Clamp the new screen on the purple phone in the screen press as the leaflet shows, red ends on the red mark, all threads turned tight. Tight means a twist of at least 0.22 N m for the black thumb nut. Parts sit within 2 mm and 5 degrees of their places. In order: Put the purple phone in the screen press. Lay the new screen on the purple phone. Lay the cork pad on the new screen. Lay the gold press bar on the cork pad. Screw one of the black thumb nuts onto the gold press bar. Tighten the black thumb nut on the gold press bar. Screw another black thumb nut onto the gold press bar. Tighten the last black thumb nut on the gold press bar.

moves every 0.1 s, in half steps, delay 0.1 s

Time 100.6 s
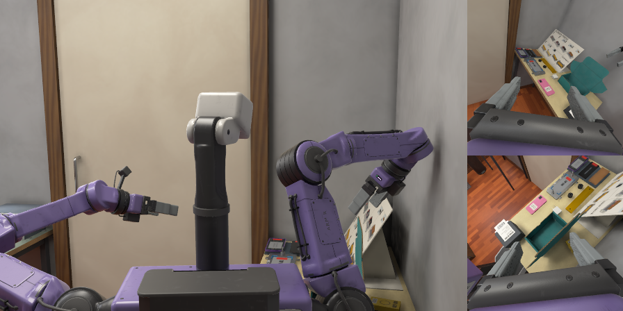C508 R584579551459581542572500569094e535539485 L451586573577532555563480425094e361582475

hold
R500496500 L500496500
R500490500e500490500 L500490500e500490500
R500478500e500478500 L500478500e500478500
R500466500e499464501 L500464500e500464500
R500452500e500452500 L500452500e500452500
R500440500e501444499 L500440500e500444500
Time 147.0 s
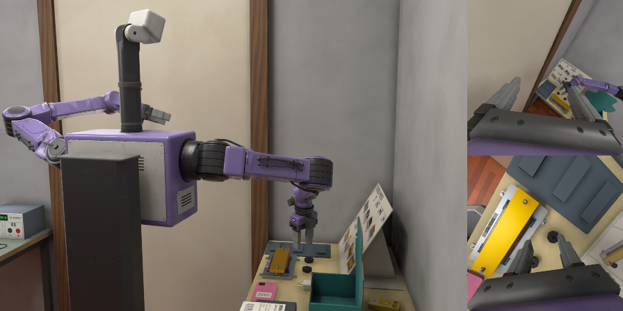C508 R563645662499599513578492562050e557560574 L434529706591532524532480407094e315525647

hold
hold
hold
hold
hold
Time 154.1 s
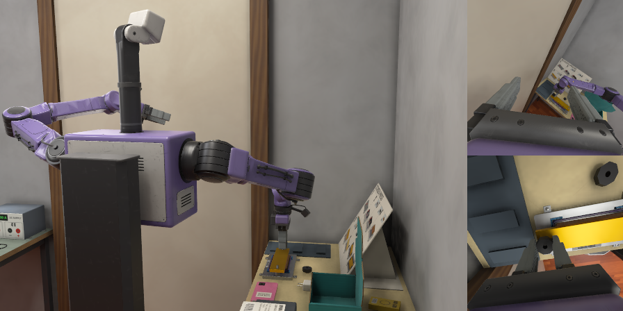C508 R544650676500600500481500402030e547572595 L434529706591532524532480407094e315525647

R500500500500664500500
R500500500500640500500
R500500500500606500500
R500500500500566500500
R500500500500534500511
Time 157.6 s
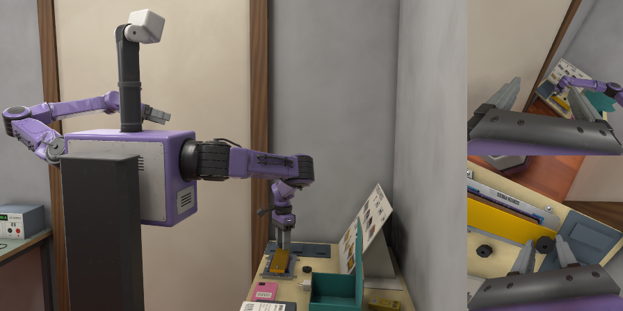C508 R545650676500600500453500588041e548562599 L434529706591532524532480407094e315525647

R500500500500428500500
R500498500500462500483
hold
hold
hold
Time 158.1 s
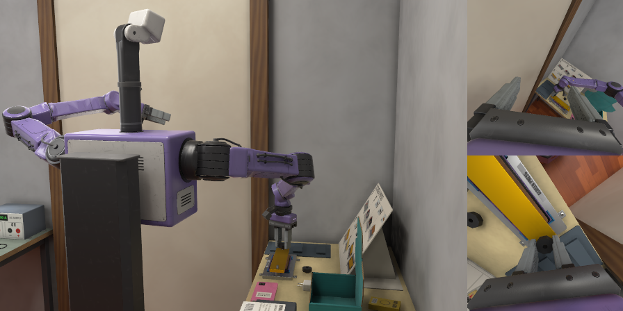C508 R545650676500600500422500562031e548560599 L434529706591532524532480407094e315525647

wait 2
R499500499500538500500
R499500499500580500500
R499500499500622500500e500514497
R499500499500646500500
R499500499500658500500
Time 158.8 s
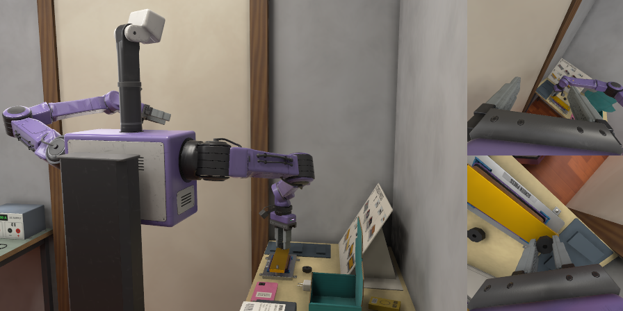C508 R545650676500600500445500584031e548561599 L434529706591532524532480407094e315525647

R499500499500664500500
R499500499500666500500
R500500500500668500500e499518493
R499500501500668500500
R499500501500668500500
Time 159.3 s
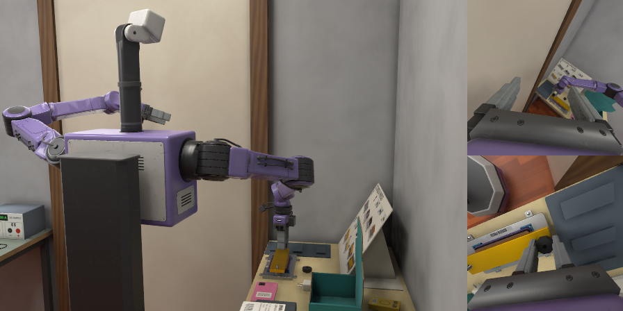C508 R545650676500600500538500593031e548563598 L434529706591532524532480407094e315525647

R499500501500668500500
R499500501500668500500
R500500500500668500500
R501500501500668500500e498520491
R501500501500668500500
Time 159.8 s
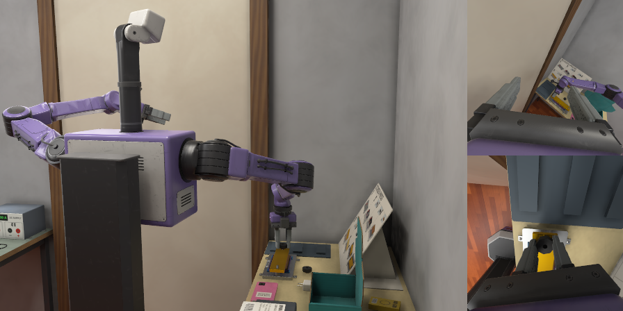C508 R544650676500600500600500506031e548566597 L434529706591532524532480407094e315525647

R501500501501668499500
R501500501501668499500
R501500501500668500500
R501500501500668500500
R501500501500668500500e495522494
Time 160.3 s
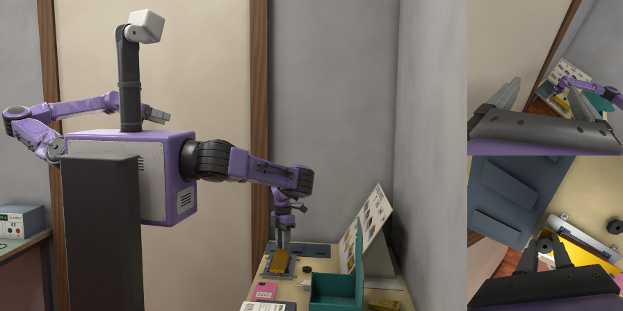C508 R544650676500600500539500408031e547570596 L434529706591532524532480407094e315525647

R501500501500668500500
R501500501500668500500
R503500500500668500500
R501500499500664500500
R501500499500642500500
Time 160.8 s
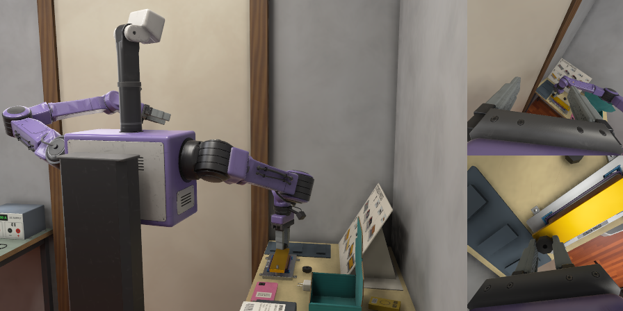C508 R544650676500600500434500425031e546574595 L434529706591532524532480407094e315525647

R501500499500612500500e495520497
R501500499500572500500
R500500500500538500510
hold
hold
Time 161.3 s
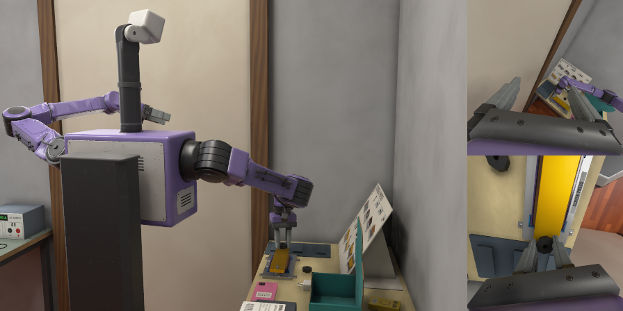C508 R544650676500600500401500487032e545577594 L434529706591532524532480407094e315525647

hold
R500500500500494500500
R500500500500462500500
R500498500500422500500
R500498500500382500500
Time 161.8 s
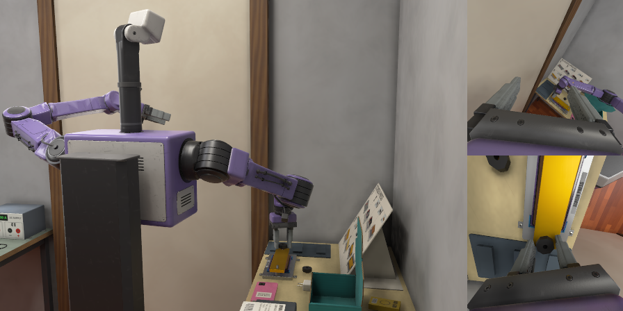C508 R544650676500600500402500480041e545577594 L434529706591532524532480407094e315525647

R499500499500356500500
R499500499500342500500
R500500500500336500500
R501500499500334500500
R501500499500332500500e504484504
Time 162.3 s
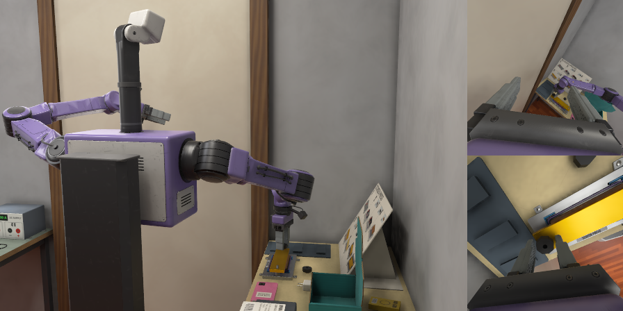C508 R544650676500600500461500408041e546573595 L434529706591532524532480407094e315525647

R501500499500332500500
R500500500500332500500
R500500500501332499500
R500498500500332500500
R500498500500332500500
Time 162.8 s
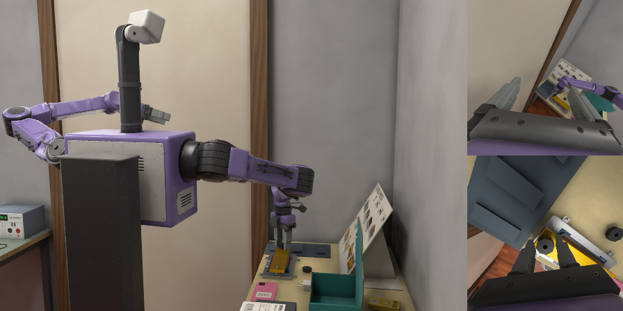C508 R544650676500600500566500425041e547569596 L434529706591532524532480407094e315525647

R500498500500334500500e501488504
R500500500500334500500
R500500500500332500500
R500500500500332500500
R500500500500332500500
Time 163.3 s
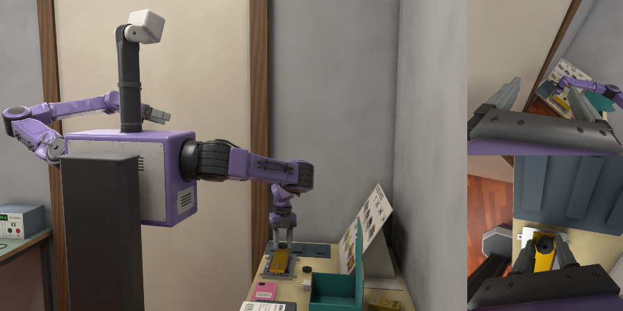C508 R544650676500600500596500527041e548566597 L434529706591532524532480407094e315525647

R499500499500332500500
R500500500500332500500e501490501
R500500500500332500500
R501500499499334501500
R500500500499334501500
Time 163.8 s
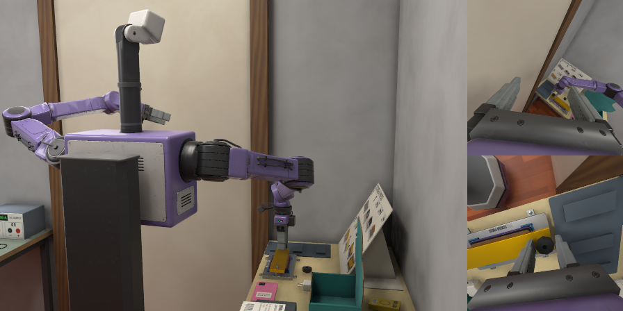C508 R544650676500600500517500598041e548564598 L434529706591532524532480407094e315525647

R500498500500336500500
R500498500500358500500
R499500499500386500500
R500500500500428500500
R500500500500462500484
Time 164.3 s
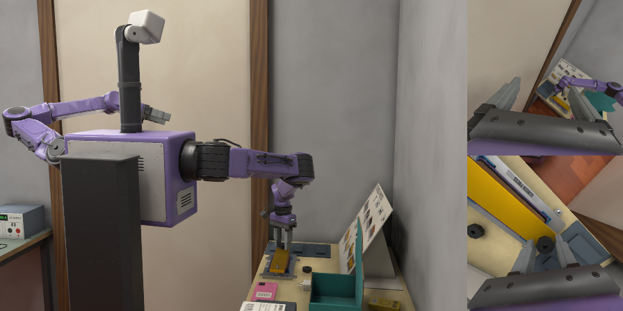C508 R544650676500600500429500570041e548561599 L434529706591532524532480407094e315525647

R500500500
hold
hold
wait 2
R500500500500538500500
R500500500500580500500e500512494
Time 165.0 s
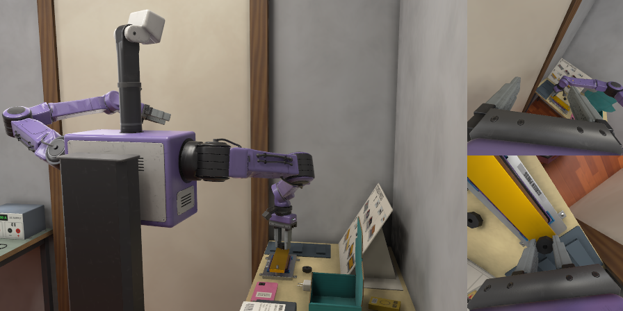C508 R544650676500600500422500562031e548560599 L434529706591532524532480407094e315525647

R500500500500622500500
R500500500500646500500
R500500500500658500500
R500500500500664500500
R500500500500666500500
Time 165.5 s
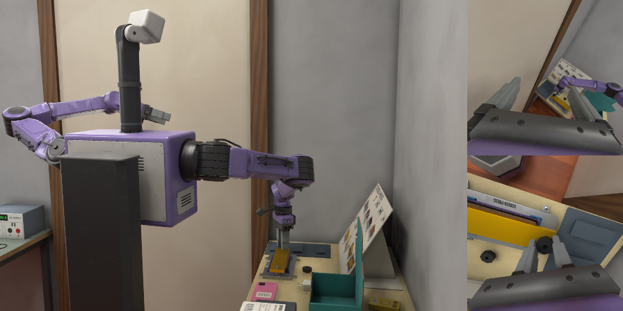C508 R544650676500600500483500599031e548562598 L434529706591532524532480407094e315525647

R500500500499668501500e499516493
R500500500499668501500
R500500500500668500500
R500500500500668500500
R500500500500668500500
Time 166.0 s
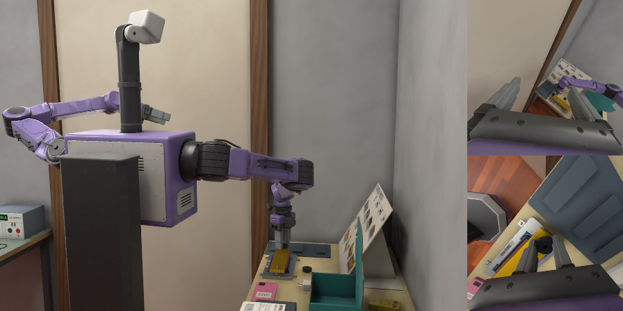C508 R544650676500600500574500567031e548565598 L434529706591532524532480407094e315525647

R500500500501668501500e499520490
R500500500500668500500
R500500500500668500500
R500500500500668500500
R500500500500668500500
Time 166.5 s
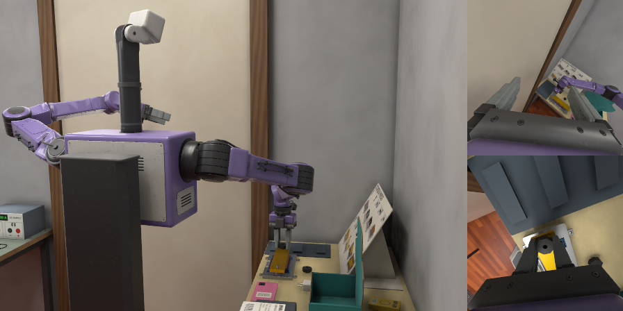C508 R544650676500600500588500452031e547568596 L434529706591532524532480407094e315525647

R500500500500668500500
R500500500501668499500e496522493
R500500500501668499500
R500500500501668499500
R500500500501668499500
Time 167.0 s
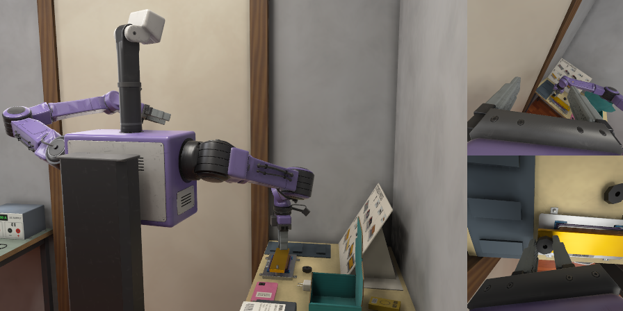C508 R544650676500600499495499400031e547572595 L434529706591532524532480407094e315525647

R500500500500668500500
R500500500500662500500
R500500500500642500500e493522493
R500500500500612500500
R500500500501572499500
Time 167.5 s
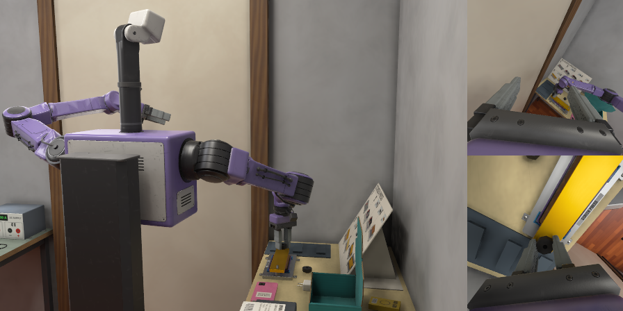C508 R544650676500600500409500458031e546575594 L434529706591532524532480407094e315525647

R500500500501538499510
hold
hold
hold
R500500500500494500500
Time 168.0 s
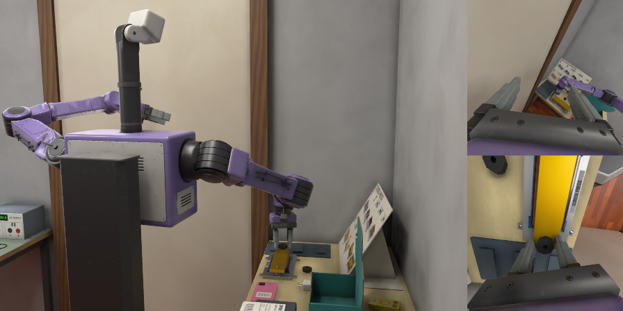C508 R544650676500600500401500489041e545577594 L434529706591532524532480407094e315525647

R500500500500462500500
R500500500500422500500
R500500500500382500500
R500500500500356500500
R500498500500342500500
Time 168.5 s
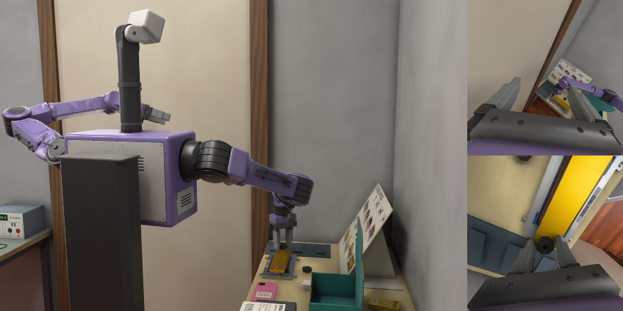C508 R544651676500600500413500450041e546576594 L434529706591532524532480407094e315525647

R500500500500336500500
R500498500500334500500e504484504
R500498500500332500500
R501500499500332500500
R501500499500332500500
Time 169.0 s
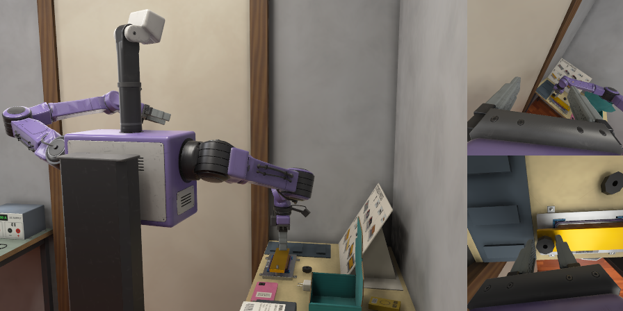C508 R544650676500600500494500400041e547572595 L434529706591532524532480407094e315525647

R501500499500332500500
R500498500500332500500
R500500500500332500500
R500500500500334500500e501488504
R500500500500334500500
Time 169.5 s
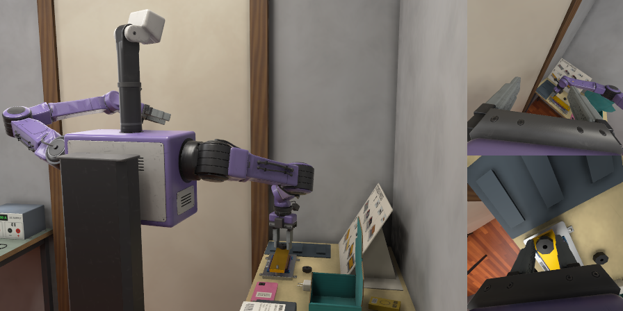C508 R544650676500600500592500461041e547568597 L434529706591532524532480407094e315525647

R499500499500334500500
R500500500500332500500
R500498500500332500500
R500500500500332500500
R500498500500332500500e501488501
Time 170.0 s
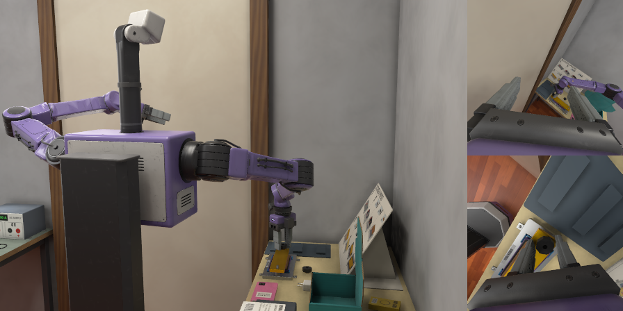C508 R544650676500600500575500566041e548565598 L434529706591532524532480407094e315525647

R500500500500332500500
R500500500500332500500
R500500500500332500500
R500500500500336500500
R500498500499358501500
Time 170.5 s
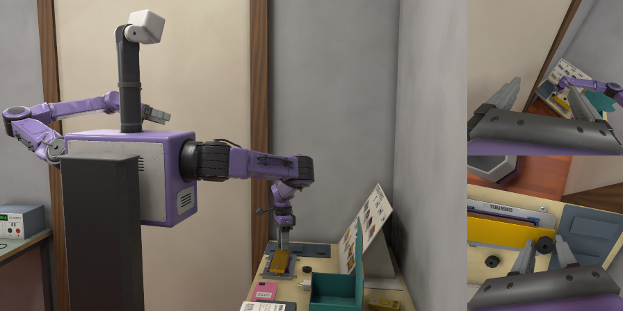C508 R545651676500600500484500599041e548562598 L434529706591532524532480407094e315525647

R500500500499388501500
R500500500500428500500
R499500499500462500484
hold
hold
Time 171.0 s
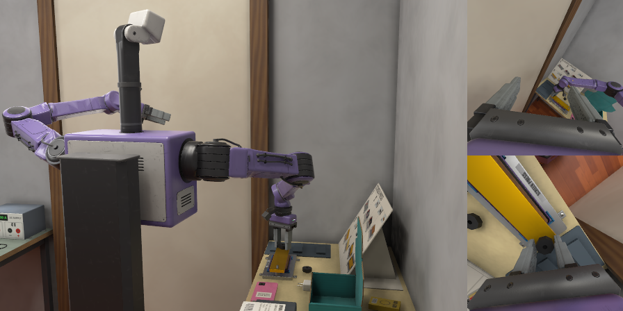C508 R544651676500600500423500564036e548560599 L434529706591532524532480407094e315525647

hold
hold
R500498500500500500493
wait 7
R500498500500540500500e500506497
R500498500500580500500
R500498500500622500500
R500498500500644500500
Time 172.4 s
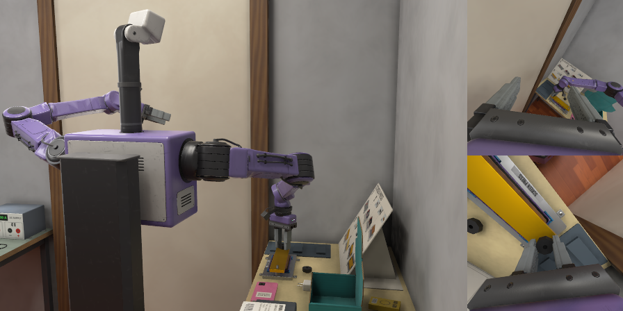C508 R544651676500600500432500573031e548561599 L434529706591532524532480407094e315525647

R500498500500658500500e500516494
R500498500500664500500
R500498500500668500500
R500498500500668500500
R500498500500668500500
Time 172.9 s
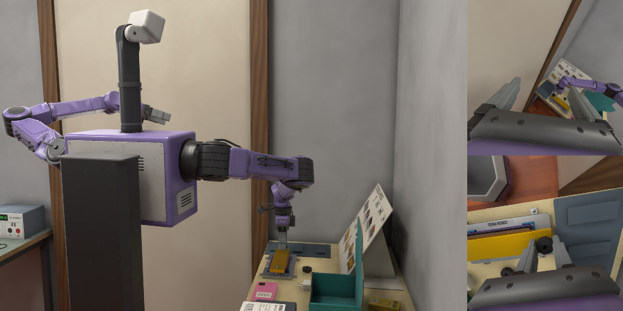C508 R544651676500600500527500596031e548563598 L434529706591532524532480407094e315525647

R500498500500668500500e499516493
R500498500500668500500
R500498500500668500500
R500498500500668500500
R500498500500668500500
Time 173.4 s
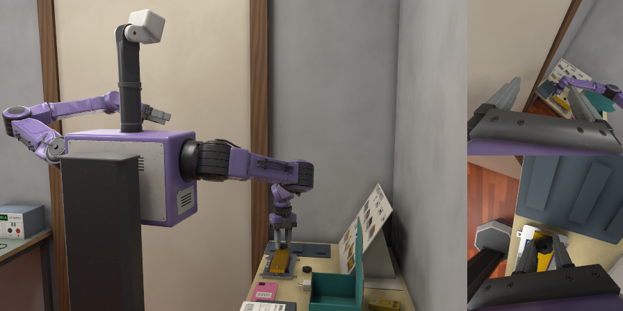C508 R544651676500600500598500517031e547566597 L434529706591532524532480407094e315525647

R500498500500668500500e498520491
R500498500500668500500
R500498500500668500500
R500498500500668500500
R500498500500668500500
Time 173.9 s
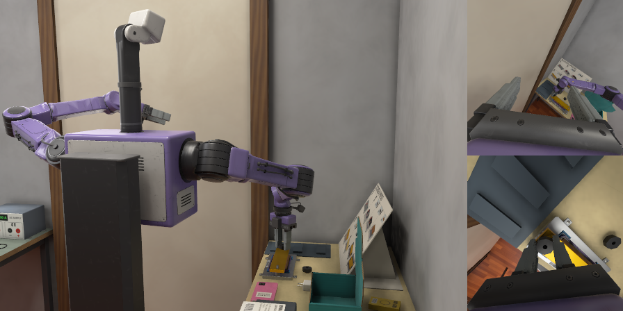C508 R544651676500600500558500419031e547570596 L434529706591532524532480407094e315525647

R500498500500668500500
R500498500500668500500
R500498500500668500500e495522494
R500498500500668500500
R500498500500664500500
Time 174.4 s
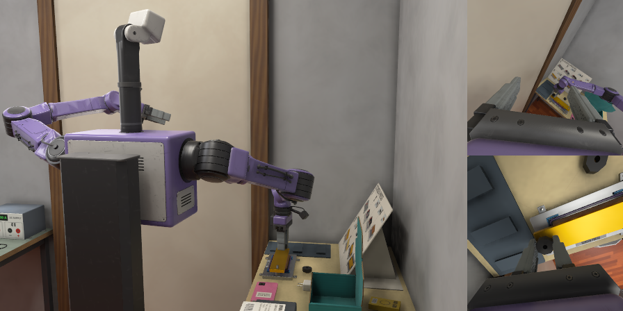C508 R544651676500600500452500412031e546573595 L434529706591532524532480407094e315525647

R500498500500642500500
R500498500500612500500
R500498500500572500500
R500496500500538500510
hold
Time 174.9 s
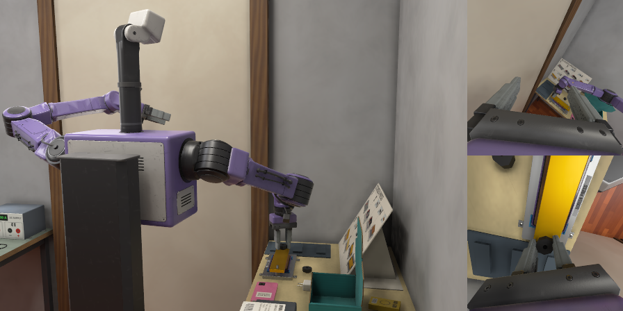C508 R544651676500600500402500482031e545576594 L434529706591532524532480407094e315525647

R499500499500496500500
R500500500500454500500
R500502500500408500500
R500500500500370500500e504488504
R500500500500348500500
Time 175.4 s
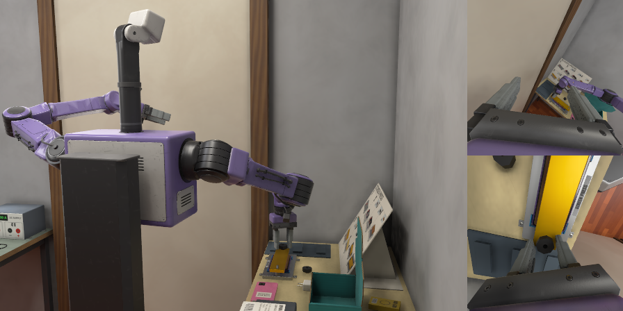C508 R544650676500600500402500478041e546575594 L434529706591532524532480407094e315525647

R499500499500338500500
R500498500500334500500
R500500500500332500500
R500500500500332500500
R501500499500332500500e503486503
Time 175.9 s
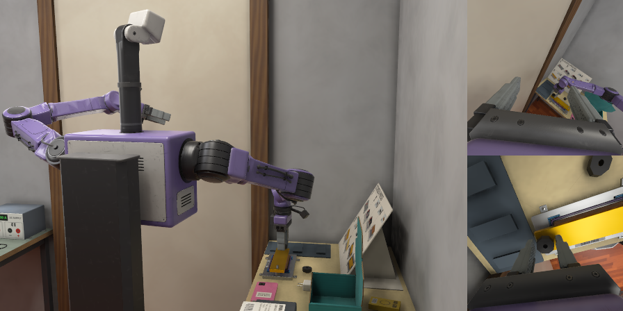C508 R544650676500600500468500405041e547572595 L434529706591532524532480407094e315525647

R501500499500334500500
R500498500500334500500
R500500500500332500500
R500500500500332500500
R500500500500332500500
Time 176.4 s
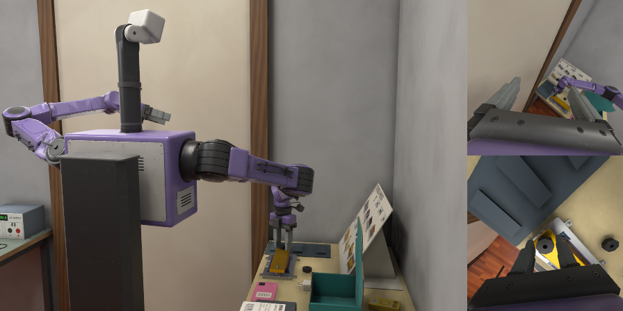C508 R544651676500600500578500438041e547569596 L434529706591532524532480407094e315525647

R500498500501332501500
R500500500500334500500e501488504
R500498500500342500500
R500500500500356500500
R500500500500398500500
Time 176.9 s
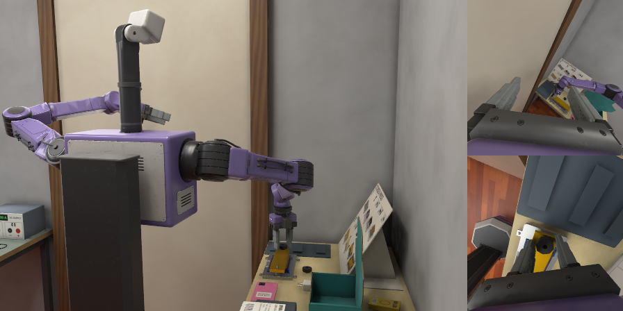C508 R544651676500600500590500543041e548565598 L434529706591532524532480407094e315525647

R500500500500440500478
hold
hold
hold
hold
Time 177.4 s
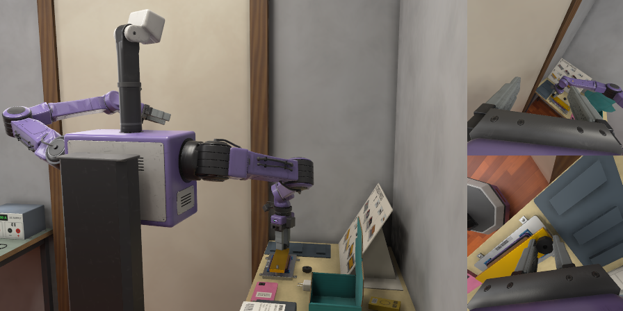C508 R544651676500600500562500578032e548564598 L434529706591532524532480407094e315525647

hold
R500498500500546500500
R500498500500592500500
R500498500500634500500
R500498500500652500500e499518493
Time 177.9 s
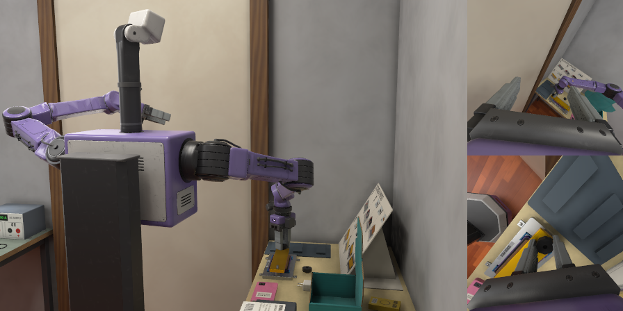C508 R544651676500600500575500566032e548565598 L434529706591532524532480407094e315525647

R500498500500662500500
R500498500500666500500
R500498500500668500500
R500498500500668500500
R500498500500668500500
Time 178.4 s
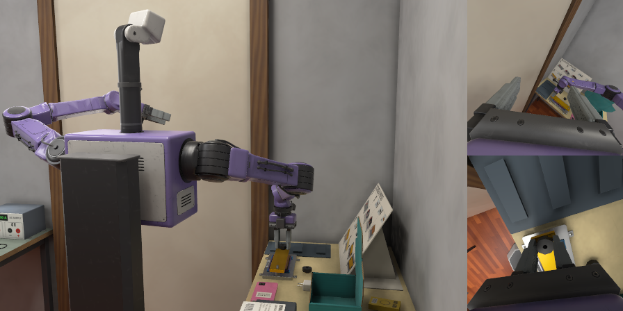C508 R544651676500600500590500457032e547568597 L434529706591532524532480407094e315525647

R500498500500668500500e496522493
R500498500500668500500
R500498500500666500500
R500498500500656500500
R500498500500642500500
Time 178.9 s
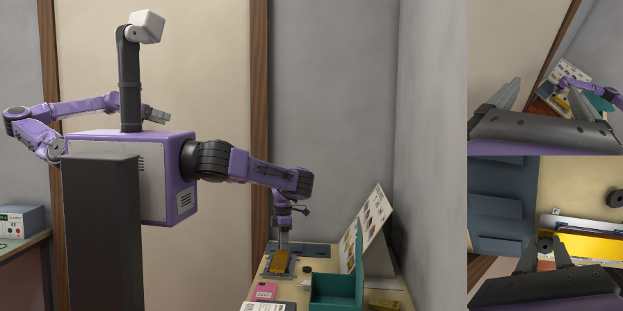C508 R544651676500600500501500400032e547571595 L434529706591532524532480407094e315525647

R500498500500616500500
R500498500500590500500
R500498500500570500500
R500498500500558500500
R500498500500552500500
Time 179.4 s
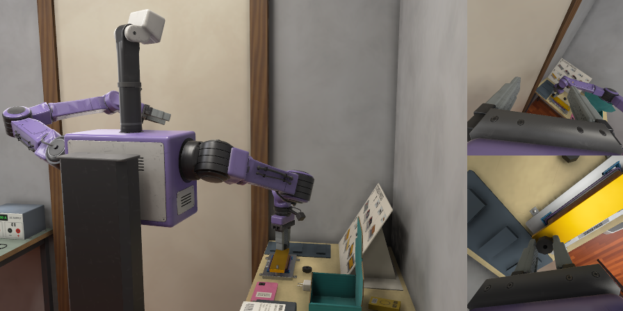C508 R544651676500600500436500423032e546573595 L434529706591532524532480407094e315525647

R500498500500548500500
R500498500500544500500
R500498500500542500500
R500498500500542500500
R500498500500540500500
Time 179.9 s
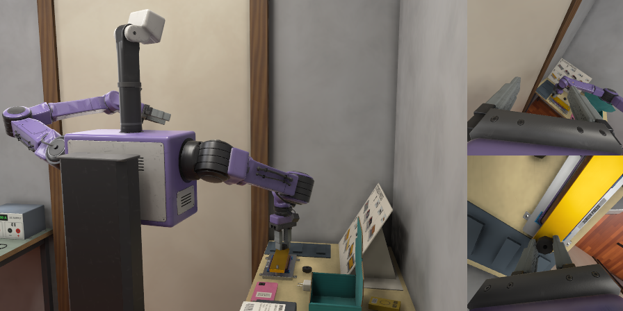C508 R544651676500600500416500446032e546574594 L434529706591532524532480407094e315525647

R500498500500534500500
R500500500500490500500
hold
hold
hold
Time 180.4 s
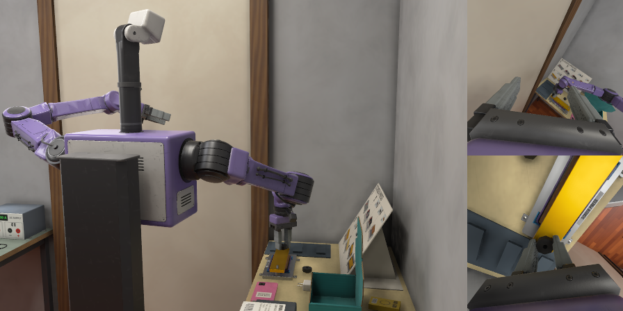C508 R544651676500600500413500451031e546575594 L434529706591532524532480407094e315525647

hold
R500500500500498500519
hold
hold
hold
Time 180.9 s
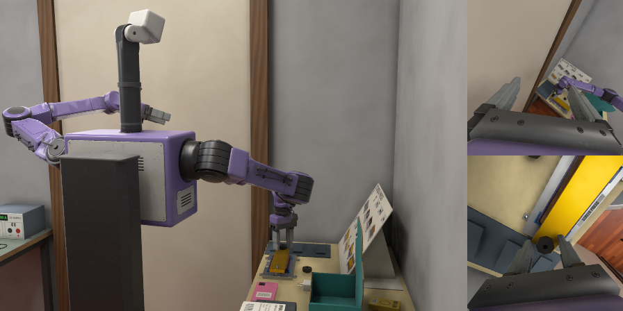C508 R544651676500600500414500449050e546574594 L434529706591532524532480407094e315525647

R500488497
R500464497
R505448490500486500500
R511446477500458500500
R518460463500426500500
R521476455500400500500
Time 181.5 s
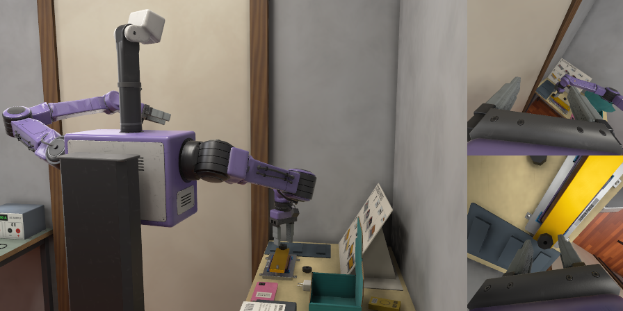C508 R545645675500600500418500443050e548571593 L434529706591532524532480407094e315525647

R523488453500384500500
R523496453500374500500
R524500452500368500500e520482459
R523500453500362500500e517484459
R521500452499356499500
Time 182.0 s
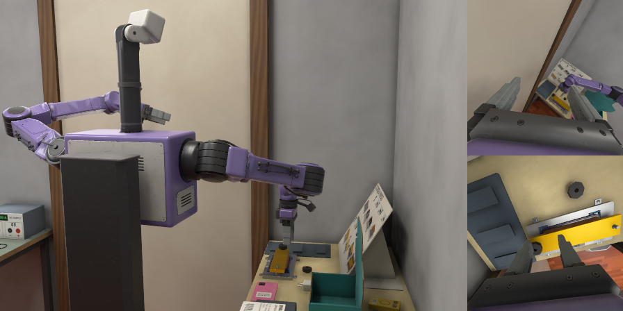C508 R549642666500600500479500402050e553566584 L434529706591532524532480407094e315525647

R521500452499352499500
R523500450499350499500
R524500452499348501500
R523498453499348501500
R523500453500350500500
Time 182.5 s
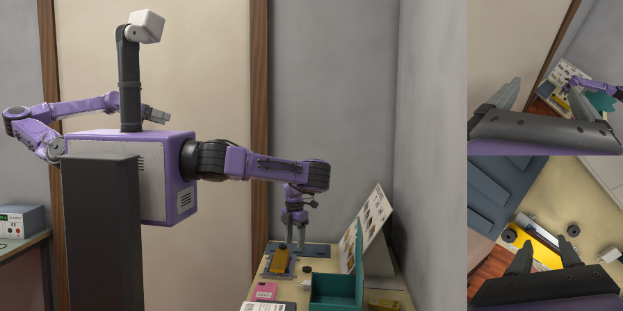C508 R554642656500600500569500428050e556562576 L434529706591532524532480407094e315525647

R523502453500352500500e508486458
R524508452500356500500e507490459
R523514453500362500500e505492463
R521520457500368500500e503494468
R519524462500374500500
